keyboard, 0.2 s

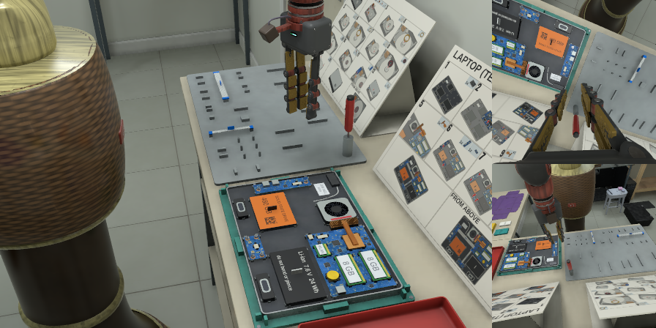R 90 514 954, 0 100 -1, -56 0 83, 32. Camera 1539, -3 56 83, 100 5 0

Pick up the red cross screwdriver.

> d38 r7 w27 e9
